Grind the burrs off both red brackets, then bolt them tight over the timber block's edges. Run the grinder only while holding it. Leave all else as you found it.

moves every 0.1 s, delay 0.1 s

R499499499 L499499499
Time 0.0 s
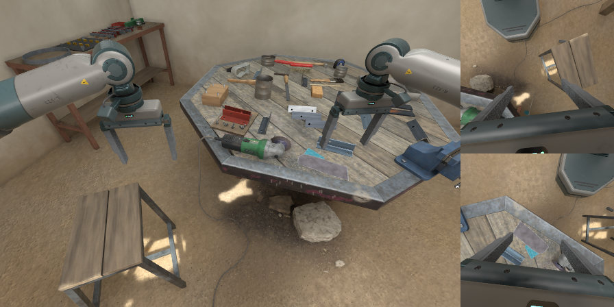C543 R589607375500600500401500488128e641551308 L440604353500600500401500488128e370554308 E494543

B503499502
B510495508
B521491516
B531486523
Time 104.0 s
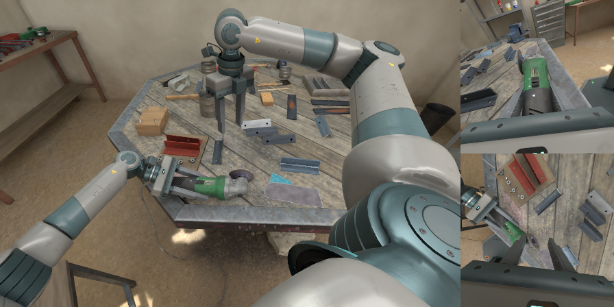C544 R498596379500600500578500563059e581546369 L480644353590544499493512401060e398606272 E461544

hold
L500499498500500500524
hold
hold
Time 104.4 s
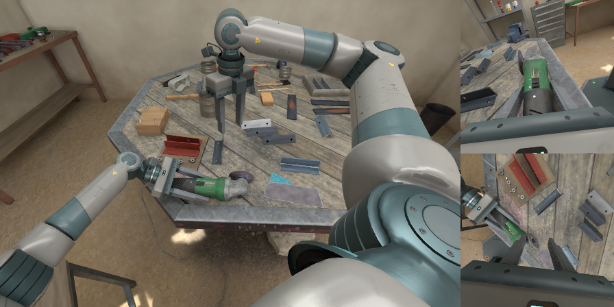C544 R498596379500600500578500563059e581546370 L480644354590544499493512401084e398606272 E461544

hold
L499501499
L498492499
L496482499
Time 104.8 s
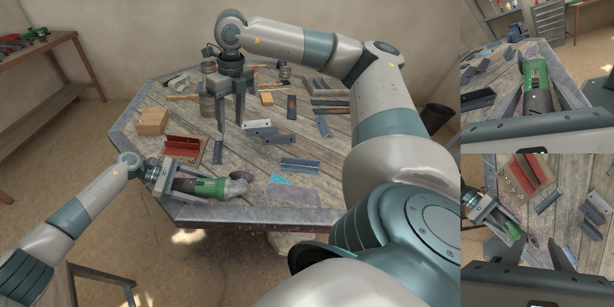C544 R498596379500600500578500563059e580546370 L480644354590544499493512401084e398606272 E461544

L492467499
L487456498500500501503
L479452495498498502500
L469453492494496504505
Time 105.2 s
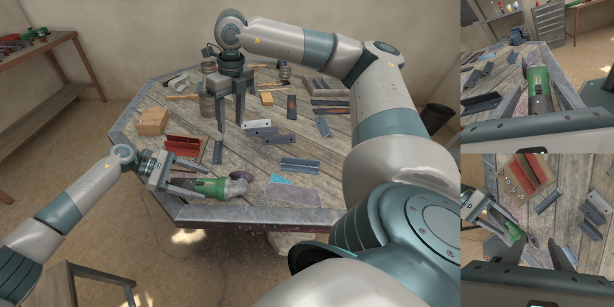C544 R498596379500600500578500563059e580546370 L476633354589545499493512401087e393600272 E461544

L454462486489491508500
L442470482485487511506
L432478478483484513500
L427481476482482514505
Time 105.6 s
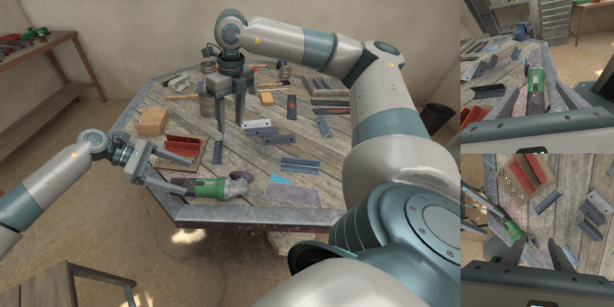C544 R498596379500600500578500563059e581546370 L460622349584555503505497400098e378590265 E461544

L425483475481480514500
L424483475481479515506
L423483475482478514500e461456465
L423483475483477514506
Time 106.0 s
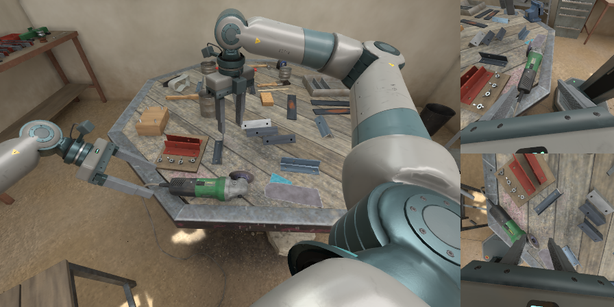C544 R498596379500600500578500563059e581546370 L435617341572568508530479407109e363577254 E461544

L423483475484476513500
L423482475485476513506
L423482474486475513500
L423482475487474513505
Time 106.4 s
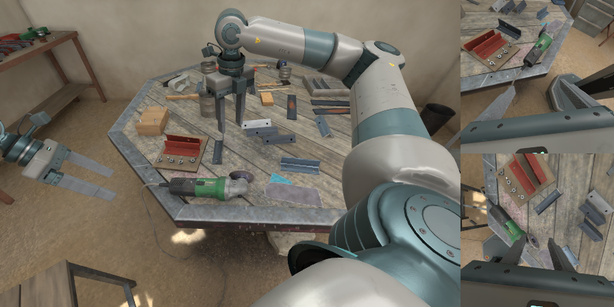C544 R498596379500600500578500563059e581546370 L410612333559580513557471424121e354563241 E461544

L424483475489474512500
L428483476490475511500
Re498501501 L440486480492479509500e490474474
L454489485494484507500
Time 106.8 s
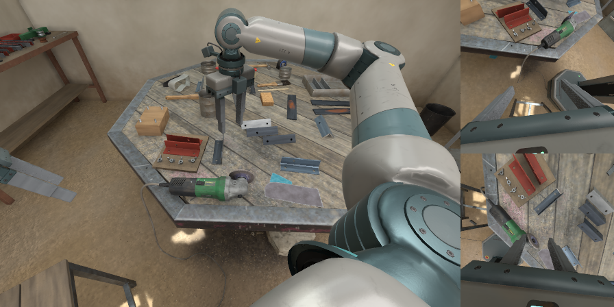C544 R498596379500600500578500563059e581546370 L387607326544588518580471447126e348554229 E461544

L472493490496490505500
hold
hold
hold
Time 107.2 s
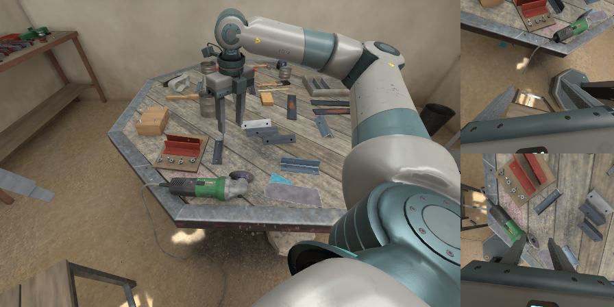C544 R498596379500600500578500563059e581546370 L380605324539590518585473455126e347550226 E461544

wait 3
L500500500
hold
L500501500
hold
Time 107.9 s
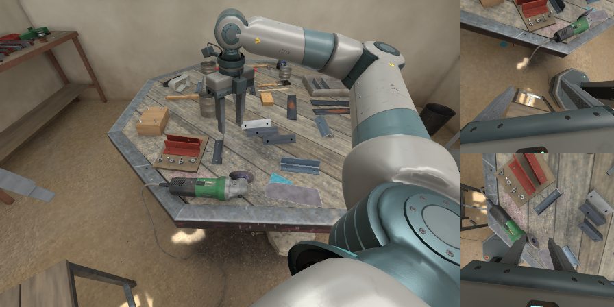C544 R498596379500600500578500563059e581546370 L380605324538591518585473455126e347550227 E461544

hold
hold
hold
B502498494
B507493483
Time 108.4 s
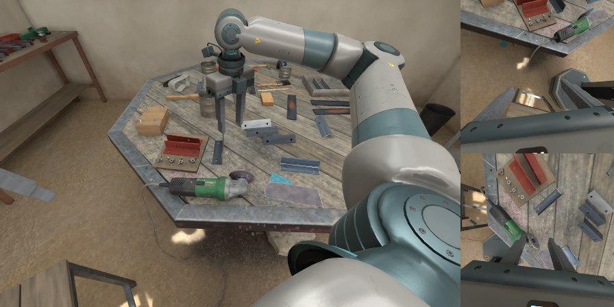C544 R498596379500600500578500563059e582546370 L380606324538591518585473455126e348551228 E461544

B512487469
B517482456
B521477445
B524473437
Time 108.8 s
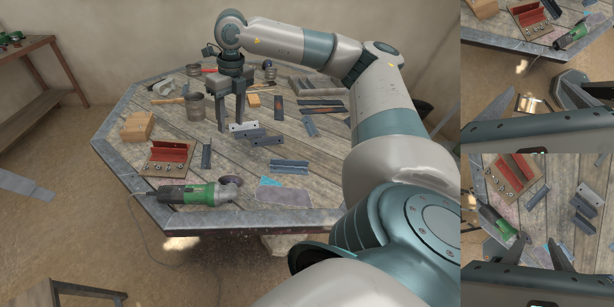C544 R498596379500600500578500563059e585547371 L380606324539590518585473455126e348551233 E461544

B525470430
B526469425
B527468423
L501498499 B528468424
